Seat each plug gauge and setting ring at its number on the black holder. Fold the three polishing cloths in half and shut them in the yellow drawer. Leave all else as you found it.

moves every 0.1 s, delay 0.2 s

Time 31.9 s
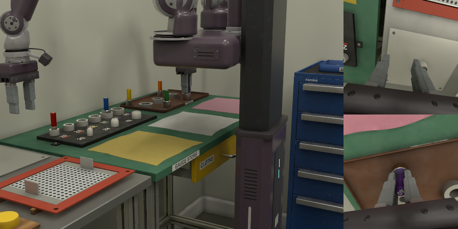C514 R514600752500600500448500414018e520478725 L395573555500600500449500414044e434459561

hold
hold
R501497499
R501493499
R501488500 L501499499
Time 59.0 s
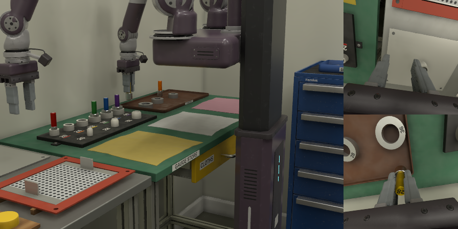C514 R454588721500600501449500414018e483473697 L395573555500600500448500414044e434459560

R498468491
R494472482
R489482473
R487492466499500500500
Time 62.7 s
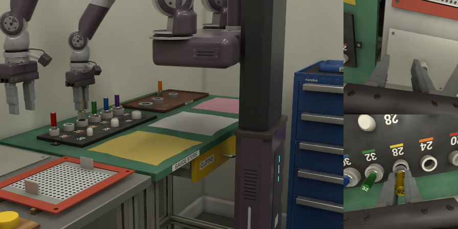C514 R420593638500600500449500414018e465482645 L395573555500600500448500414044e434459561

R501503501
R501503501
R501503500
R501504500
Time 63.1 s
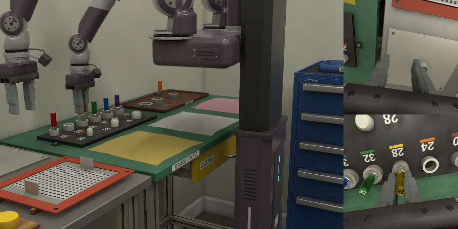C514 R420595638500600500449500414018e464484645 L395573555500600500448500414044e434459561

R501504501
R501503501
R501503500
R501504500
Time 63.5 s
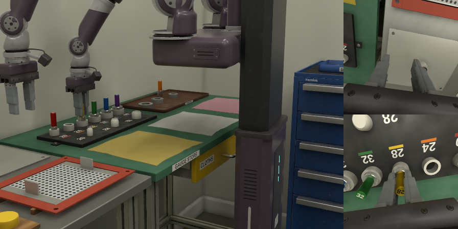C514 R420597638500600500449500414018e464486645 L395573555500600500448500414044e434459561

R501504501
R501499501
hold
hold
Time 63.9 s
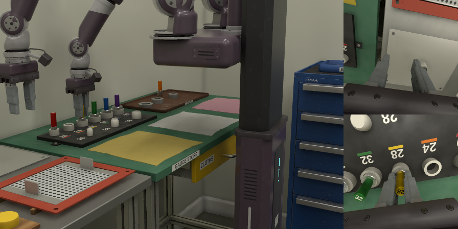C514 R420598638500600500449500414018e464486644 L395573555500600500448500414044e434459561

hold
hold
hold
R501499501500500500527
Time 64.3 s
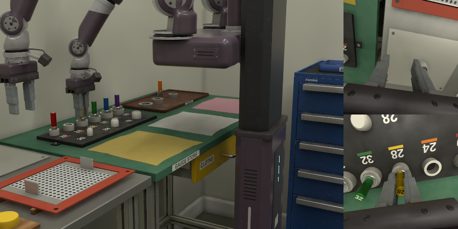C514 R420598638500600500449500414018e464486645 L395573555500600500448500414044e434459561

hold
hold
hold
R502499500
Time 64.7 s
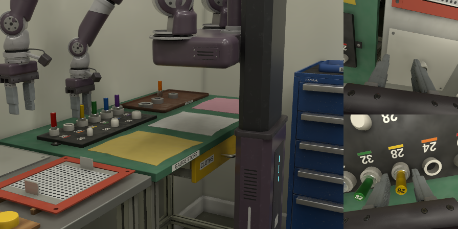C514 R420598638500600500449500414045e464486645 L394573555500600500448500414044e434459561

hold
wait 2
R501498501
R501495501
R502491500
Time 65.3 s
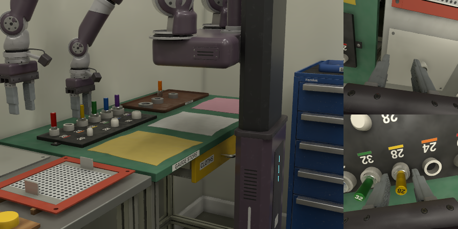C514 R420598638500600500449500414045e464486645 L395573555500600500448500414044e434459561

R502488500
R501484500
R501480501
R501477501
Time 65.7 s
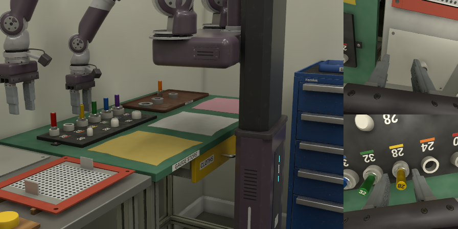C514 R420592638500600500449500414045e465482645 L395573555500600500448500414044e434459561

R502474502
R505474507
R508476514
R512484522
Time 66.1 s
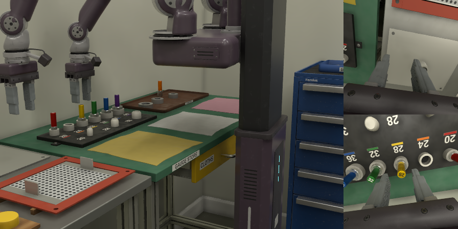C514 R421582639500600500448500414045e467473646 L395573555500600500448500414044e434459561

R515492529
R517498534
R517500535
R518500535
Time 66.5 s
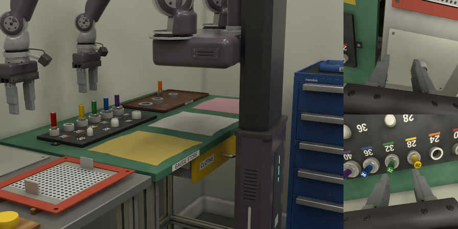C514 R427578653500600499449499414045e471466653 L395573555500600500448500414044e434459561

R518499536
R518500535
R518500536501500500500
R518500536
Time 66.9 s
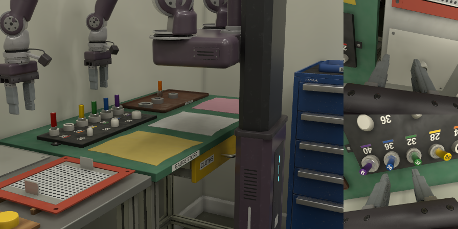C514 R435578668500600499449499414045e474463662 L395573555500600500448500414044e434459561

R518500536
R517500535
R519500536
R519500536
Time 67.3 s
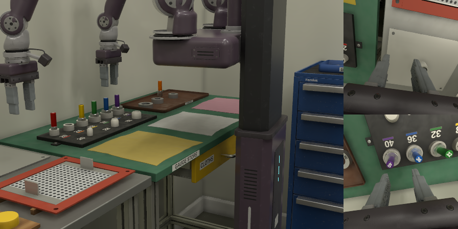C514 R441579682500600499449499414045e477462672 L395573555500600500448500414044e434459560

R518500536
R518500536
R517500535
R517500535
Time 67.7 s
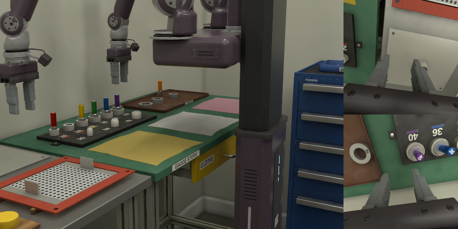C514 R449579698500600499449499414045e482461682 L395573555500600500448500414044e434459560

R518499536
R518499536
R518500536
R517500536
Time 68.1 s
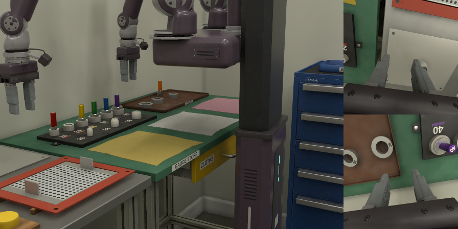C514 R457579713500600499449499414045e487462692 L395573555500600500448500414044e434459560

R517500535
R517500536
R518500536
R518500536
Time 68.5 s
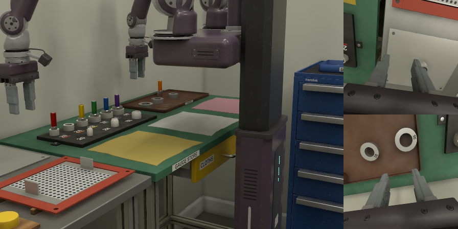C514 R464579728500600499449499414045e492464701 L395573555500600500448500414044e434459560

R518500535501500500500
R517499535
R517499534
R517500534
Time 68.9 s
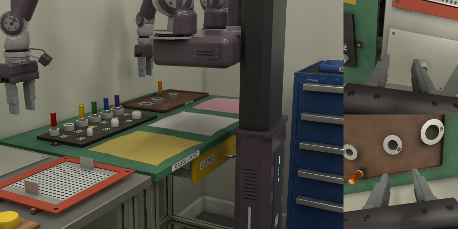C514 R472580744499600499449499414045e498467709 L395573555500600500448500414044e434459560

R516500532
R515499530
R515499528
R514502525
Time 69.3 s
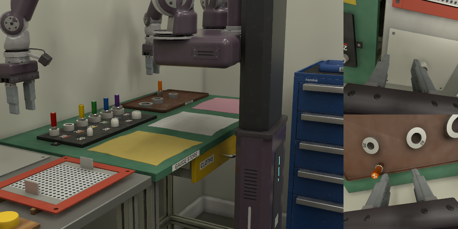C514 R479580758499600499449499414045e503472717 L395573555500600500448500414044e434459560

R512504523
R508508517
R506512511
R503512507
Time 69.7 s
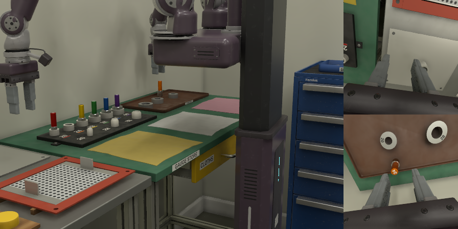C514 R484582768500600499449499414045e506478722 L395573555500600500448500414044e434459560

R502510503
R502506500501500500500
R501501499
hold
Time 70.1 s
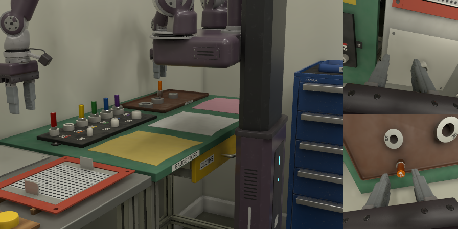C514 R485587770500600500449500414045e507483723 L395573555500600500448500414044e434459560

hold
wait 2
R500499498
hold
hold
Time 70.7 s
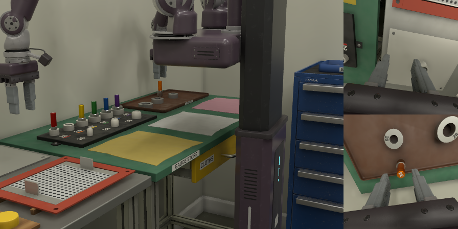C514 R485587770500600500449500414045e507483723 L395573555500600500448500414044e434459560

hold
R501501499
R501502499
R501502499
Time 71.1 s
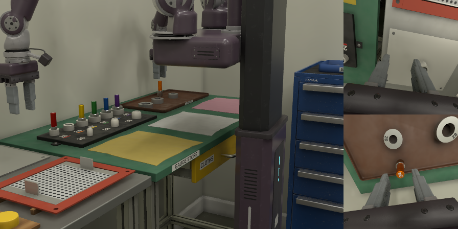C514 R485587770500600500449500414045e506483723 L395573555500600500448500414044e434459560

hold
hold
hold
R501501500
R501505500
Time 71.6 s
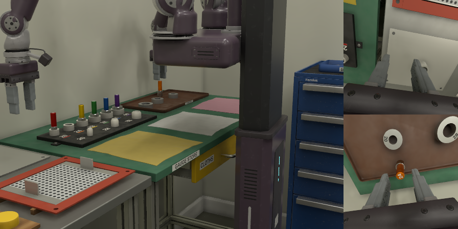C514 R485588770500600500449500414045e506483723 L395573555500600500448500414044e434459560

R500509500
R500511500
R501512500
R501512500
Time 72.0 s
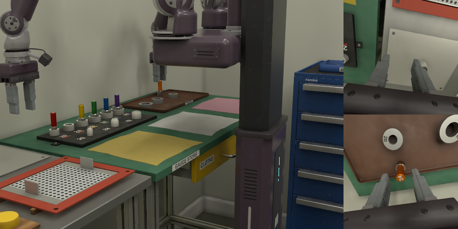C514 R484592770500600500449500414045e506487724 L395573555500600500448500414044e434459560

R501512499
R501511500
R501509500501500500500
R501507499
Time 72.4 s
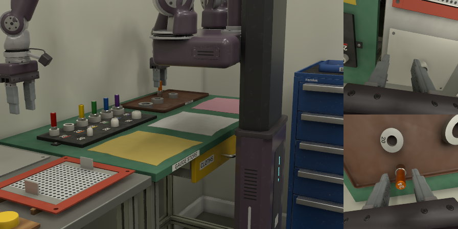C514 R485597770500600500449500414045e506492725 L395573555500600500448500414044e434459560

R500503499
hold
hold
R501499499500500500460
